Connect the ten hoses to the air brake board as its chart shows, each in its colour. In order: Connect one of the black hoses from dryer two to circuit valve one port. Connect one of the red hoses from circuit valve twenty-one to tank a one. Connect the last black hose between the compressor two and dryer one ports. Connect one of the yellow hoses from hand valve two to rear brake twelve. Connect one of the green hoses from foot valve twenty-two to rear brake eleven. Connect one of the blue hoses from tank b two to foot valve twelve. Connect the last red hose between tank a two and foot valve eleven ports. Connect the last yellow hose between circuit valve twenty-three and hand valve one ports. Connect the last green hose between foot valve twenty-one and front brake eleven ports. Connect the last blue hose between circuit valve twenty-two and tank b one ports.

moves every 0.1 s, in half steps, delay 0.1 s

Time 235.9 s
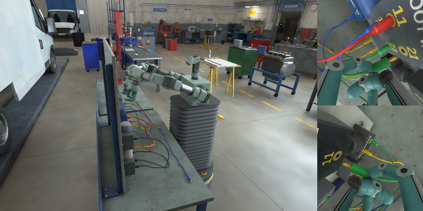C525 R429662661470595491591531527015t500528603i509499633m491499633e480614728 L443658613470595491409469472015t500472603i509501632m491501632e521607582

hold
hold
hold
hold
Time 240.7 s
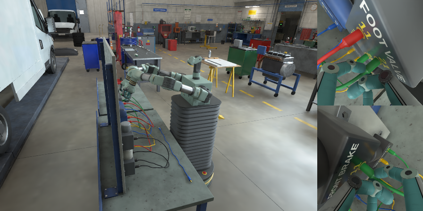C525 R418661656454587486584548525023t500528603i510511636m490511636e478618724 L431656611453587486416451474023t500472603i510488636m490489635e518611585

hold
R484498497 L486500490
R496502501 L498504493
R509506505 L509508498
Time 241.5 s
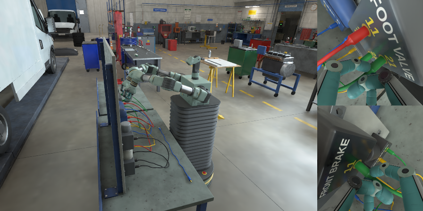C525 R420662656453587486583550525016t500528603i510501634m490501634e478617728 L433658612452587485417450475016t500472603i509498633m490499633e520609581

hold
hold
R510492503 L510494501
hold
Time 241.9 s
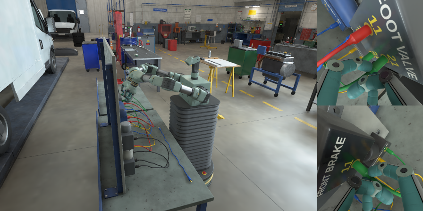C525 R421663657452587486583550525016t500528603i509499634m490499634e478617730 L434659612452587485417450474016t500472603i509501633m490501633e521609580

hold
hold
hold
hold
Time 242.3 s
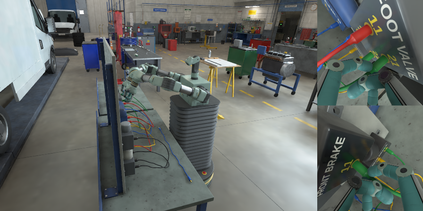C525 R421663657452587486583550525016t500528603i509499633m489498634e479617730 L434659612452587485417450475016t500472603i509501633m490502633e521609580

Li511494505m490494504
Li521485510m479484510
Li522482511m478481511
Li513488508m486487508
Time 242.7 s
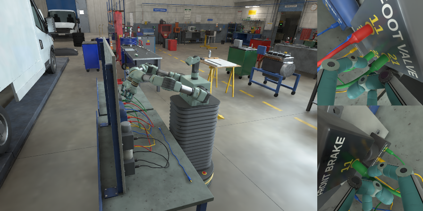C525 R421663657452587486583550525016t500528603i509498633m489498634e479617730 L435658612452587485417450474034t500472603i521492640m478492640e521608580

Li498499505m502499505
Li491504502m510504502
Li490505501m511505501
hold
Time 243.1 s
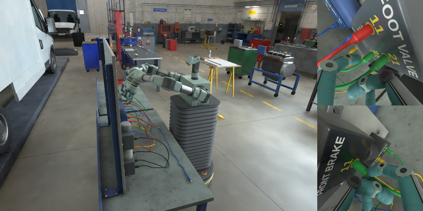C525 R421663657452587486583550525016t500528603i509498633m489498634e479617730 L435658612452587485417450474039t500472603i523488646m476487646e521608580

Lm504502500
hold
Li499500500
hold
hold
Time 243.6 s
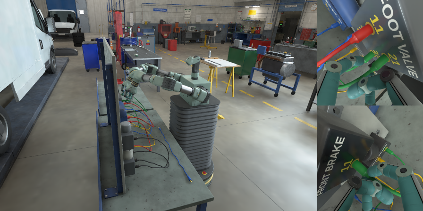C525 R421663657452587486583550525016t500528603i509499633m489498634e479617730 L435658612452587485417450474031t500472603i519490646m482490646e521608580

hold
hold
L506496502
hold
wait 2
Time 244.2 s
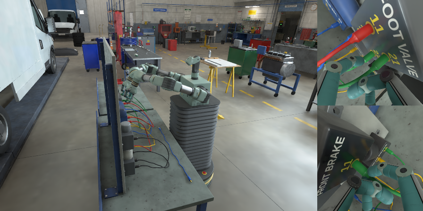C525 R421663657452587486583550525016t500528603i509499633m489498634e479617730 L435658612452587485417450474031t500472603i519490646m482490646e521608580

Ri504503504m500502501
Ri520514509m481514508
Ri522518512m480518510
Ri520516509m479518509
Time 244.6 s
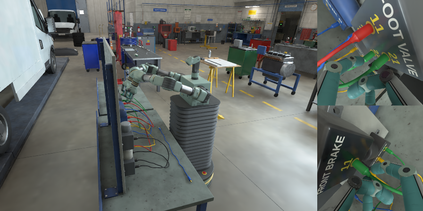C525 R422662657452587486583550525029t500528603i519506640m481505639e479617730 L435658612452587485417450474031t500472603i519490646m482490646e521608580

Ri501504504m498504505
Ri492497501m508497502
Ri489495500m512494501
Ri492496500
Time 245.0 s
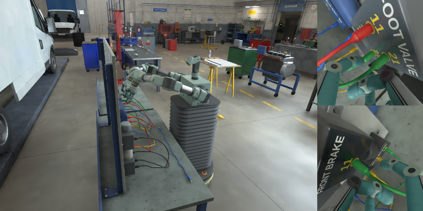C525 R421662657452587486583550525040t500528603i525513646m475513646e479617730 L435658612452587485417450474031t500472603i519490646m482490646e521608580

hold
Rm502499500 L504496499
hold
hold
R508488502m501500500 L508488500
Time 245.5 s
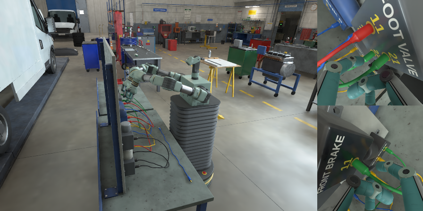C525 R422662657452587486583550525032t500528603i519510646m481510646e479617730 L435658612452587485417450474031t500472603i519490646m482490646e521608580

R515476505 L515476505
R534454510 L535454508
R552442515500502500500 L555442512500498500500
R574452526500510500500 L581452508500488500500
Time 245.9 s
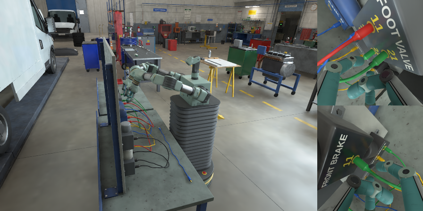C525 R424658658452587485583550525031t500528603i519510646m482510646e479615731 L438654613452587485417450474031t500472603i519490646m482490646e522607580

R590476535501520498500 L603480497501476498500
R600516542501532496500 L623522480501462496500
R605548548502544494500 L636556465504450495500
R606570550502552494500 L643580455504440493500
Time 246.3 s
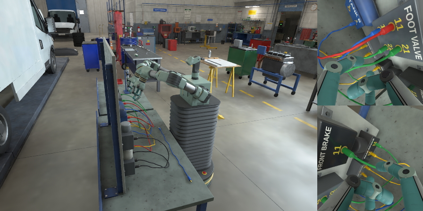C525 R438656664452587491586549515031t500528603i519510646m482510646e482609737 L454652612455587479421451463031t500472603i519490646m482490646e529600575

R605580552500558494500 L646590450504434493500
R605586554500558494500 L646594450504432493500
R603588554500558494500 L646596452504432495500
R599588553500556494500 L641596454506434495500
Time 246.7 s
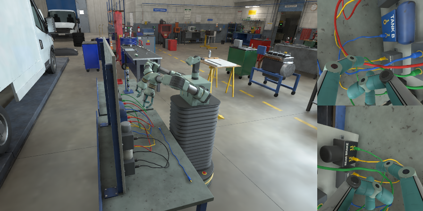C525 R455669672454588506588547488031t500528603i519510646m482510646e482611739 L477667604468589468438454437031t500472603i519490646m482490646e534601567

R590586548500552494500 L630594457506436495500
R572572538499544496500 L603578464506448495500
R550554528499532496500 L574558474503462497500
R528530517 L544532486501478498500
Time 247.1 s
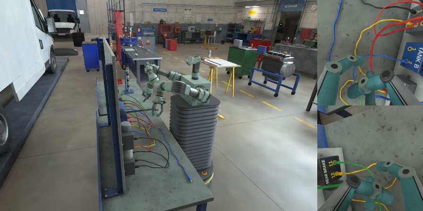C525 R468682680459590517582544464031t500528603i519510646m482510646e480617738 L497682597481590462461457418031t500472603i519490646m482490646e536609559

R514512508499508498500
hold
hold
L502498501
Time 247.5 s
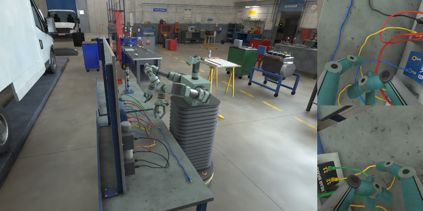C525 R471685682462590519581543459031t500528603i519510646m482510646e479620738 L501685596484591461467458416031t500472603i519490646m482490646e536612557

hold
hold
hold
L500498500
hold
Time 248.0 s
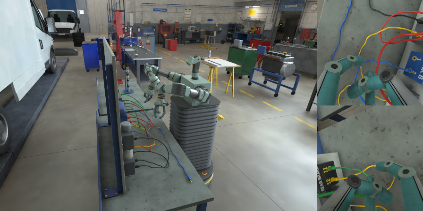C525 R471685682462590519581543459031t500528603i519510646m482510646e479620738 L501685596484591461466458416031t500472603i519490646m482490646e536612557

hold
hold
hold
L501498502 B500503500
B500512500
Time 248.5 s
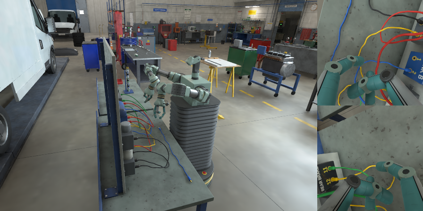C525 R471685682462590519581543459031t500528603i519510646m482510646e479620738 L501685596484591461466458416031t500472603i519490646m482490646e536612557

B500525500
L504500493502500501500 B500538500
B500550500
B499559500
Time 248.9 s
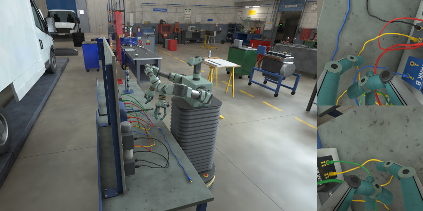C525 R474685672462591519581542459031t500528603i519510646m482510646e481620729 L504685586485590460466457416031t500472603i518490646m482490646e539612549

B499565500
B499567500
B500567500
B500563500
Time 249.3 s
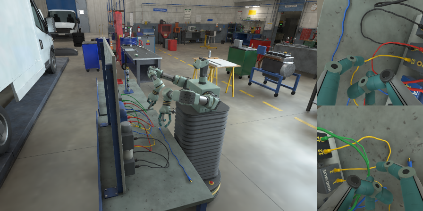C525 R482685646462590519581543459031t500528603i519510646m482510646e489620705 L512685560484591461466458416031t500472603i518490646m482490646e546612525

B500557500
B499548501
B499537501
B500524500
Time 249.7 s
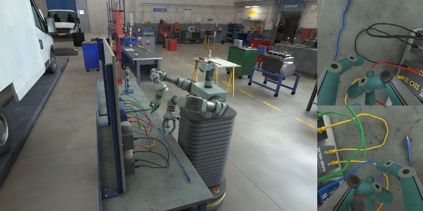C525 R488685624462590520581543460031t500528603i519510646m482510646e496620683 L518685538484591461467458415031t500472603i518490646m482490646e553612502

hold
hold
hold
hold
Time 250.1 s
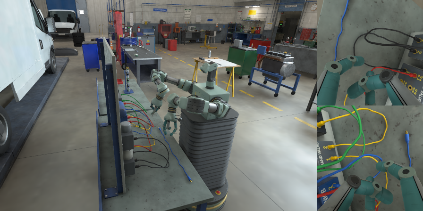C525 R489685621462590519581543459031t500528603i519510646m482510646e497620678 L519685536484591461466458416031t500472603i518490646m482490646e554612497

hold
hold
hold
hold
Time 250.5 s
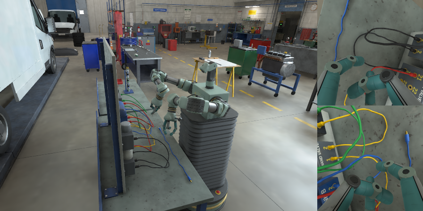C525 R489685621462590519581543459031t500528603i519510646m482510646e497620677 L519685535484591461467458416031t500472603i518490646m482490646e555612497

hold
R508508507500506500500t500490511i511507498m488507498 L516506496500496500500t500510511i511493498m488493498
R516520509500512500500t500463527i509506487m490506487 L531520486500490500500t500537527i509494487m491494487
R530546517499524498500t500455527m493505487 L557546469502478499500t500545527i507496487
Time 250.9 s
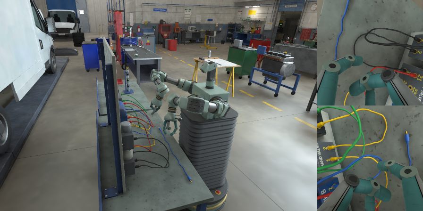C525 R490686622462590520580543458034t500522610i523513645m477513645e497620677 L520685535485591461467458415034t500478610i523487645m477487645e555612496

R543566523499534498500i501501490m499501490 L573570451504468499500i501500491m499499491
R553586532497544497500t500484505i495497497m505497497 L583594437504458499500i495503497m505503497
R558596536497550497500t500491501 L586610430504454499500t500509501
R559600541497552497500 L587620426504454499500i495503499m505503499
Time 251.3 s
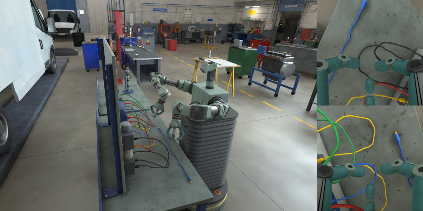C525 R496697625467591525572541444033t500481632i523514633m477514633e495627676 L531697527492592461482460410032t500519632i523487633m477486633e558620490

R558602542497554497500t500497500i495497500m505497500 L586622423504458499500t500499500i495503499m505503499
R554604543497554497500t500503500i499500500m501500500 L580618415504458499500t500495500i498501499m502501499
R546606541495554496500t500509497i494496496m506496496 L573608403504460501500t500489496i491505494m509505494
R532602539495552496500t500502500i498499500m502499500 L560594391502460501500t500499498i496502498m504502498e611560441
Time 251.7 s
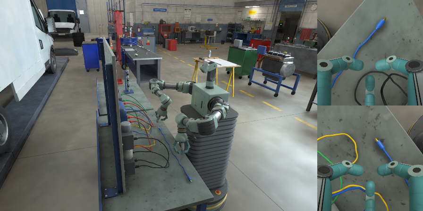C525 R505714632478592532552539424028t500479632i519511633m481511633e493643677 L544717515502593462505462407025t500518632i518489632m482489632e569636478

R519596535495550496500t500503498i492495496m508495496 L544578386502464501500t500495496i488507494m511507494e608544453
R507576527496540499500t500508494i485491490m515491490 L527556402502470501500t500505503i503499504m497499504e584530469
R499554518498530499500t500501500i497498499m503498499 L514538425502478501500t500504503e558520480
R497530510t500495504i506504505m494504505 L505518456
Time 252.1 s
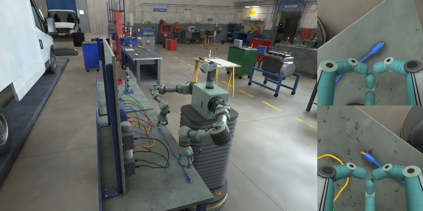C525 R509729637488593534531536412005t500487628i508504626m492504626e495658682 L551730497509593465523464410014t500516631i512493630m487493630e586644470

Li503498501
Lm499499500
Rt500499500
hold
Ri501500500
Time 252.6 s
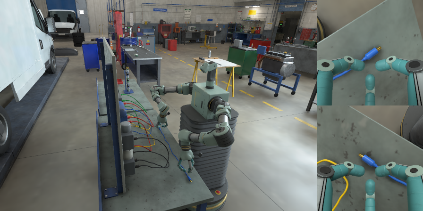C525 R508732638490593535527536411022t500481632i516510633m484510633e496661684 L552732493510593466526464410023t500519633i517490633m483490633e591646469

hold
hold
L501496504
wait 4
Lt500487506
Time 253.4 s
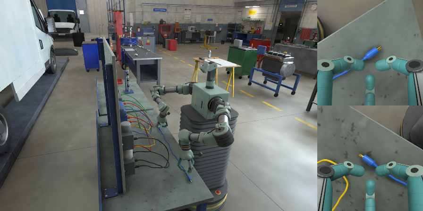C525 R508732638490593535527536411023t500480632i517510633m484510633e496661684 L552731493510593466526464410023t500519633i517490633m483490633e590646469

Lt500478500
Lt500472488
Lt500470473
Lt500474471
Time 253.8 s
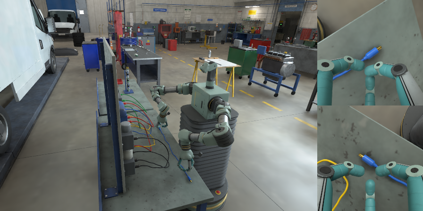C525 R508732638490593535527536411023t500480632i517510633m484510633e496661684 L552731493510593466526464410015t500493628i517490633m483490633e590646469

hold
hold
hold
hold
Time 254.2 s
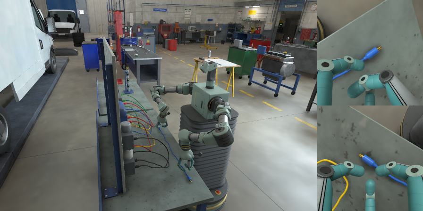C525 R508732638490593535527536411023t500480632i517510633m484510633e496661684 L552731493510593466526464410029t500472603i517490633m483490633e590646469

Rt500514506
Rt500522501
Rt500528488
Rt500530473
Rt500526471
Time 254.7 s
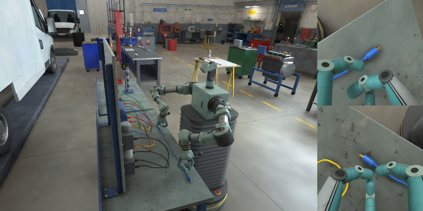C525 R508732638490593535527536411011t500502632i517510633m484510633e496661684 L552731493510593466526464410029t500472603i517490633m483490633e590646469

Rt500516480
hold
hold
hold
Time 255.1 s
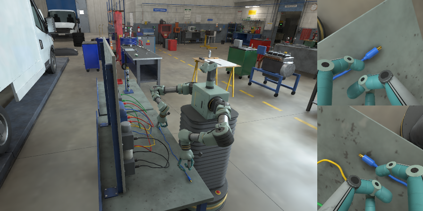C525 R508732638490593535527536411028t500528603i517510633m484510633e496661684 L552731493510593466526464410029t500472603i517490633m483490633e590646469

R501512502 L506510495
R501526504 L509526490500498500500
R501544504498498499500 L513544485
R501552504 L513554485
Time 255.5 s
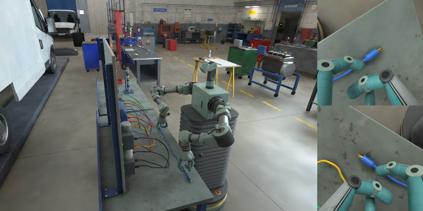C525 R508734638490593535527536411029t500528603i517510633m484510633e496662684 L552734492510593466527464410029t500472603i517490633m483490633e591646469

R501548504 L510548488
R503538503 L506536495
R501520502 L502520499
hold
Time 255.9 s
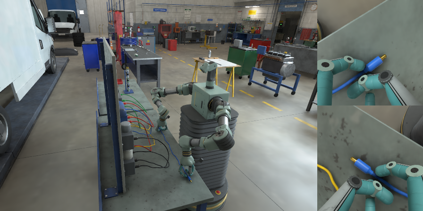C525 R508742638490593534528536411029t500528602i517510633m484510633e498667684 L554742490511593466527464411029t500472603i517490633m483490633e592651469

hold
hold
hold
hold
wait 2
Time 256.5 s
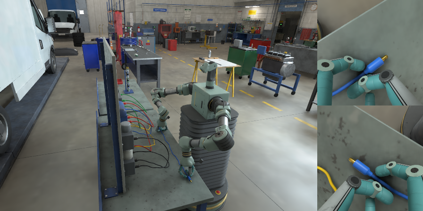C525 R508742639490594534528535411029t500528602i517510633m484510633e498668684 L554743490511593466527464411029t500472603i517490633m483490633e591652469

R501498502
hold
hold
Li488507503m512507503
Li485509496m515509496
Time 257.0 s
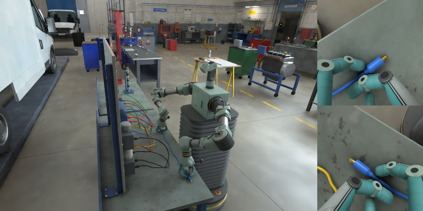C525 R508742639490594534528535411029t500528602i517510633m484510633e498668684 L554742490511593466527464411028t500472603i517491633m483490633e591652469

Li483509493m516509493
Li481510485m519510485
Li480507484m520507484
hold
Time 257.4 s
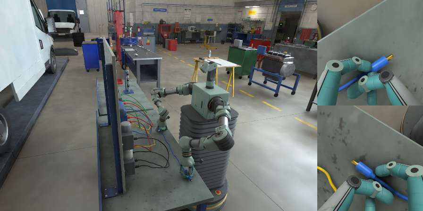C525 R508742639490594534528535411029t500528602i517510633m484510633e498668684 L554742490511593466527464411015t500472603i509501633m490501633e591652469

Li481502486m519502486
Li481501486
hold
hold
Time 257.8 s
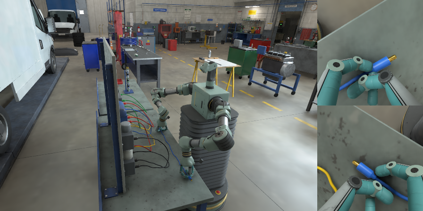C525 R508742639490594534528535411029t500528602i517510633m484510633e498668684 L554742490511593466527464411015t500472603i509502632m491502632e591652469

Ri488493502m512493502
Ri485491495m515491495
Ri484491492m516490492
Ri481491486m518490485
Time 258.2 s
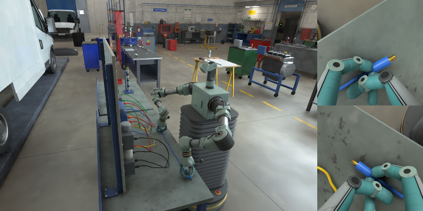C525 R508742639490594534528535411018t500528602i510504634m490504634e498668684 L554742490511593466527464411015t500472603i509502632m491502632e591652469

Ri481493485m519493484
Ri481495486m519495485
hold
hold
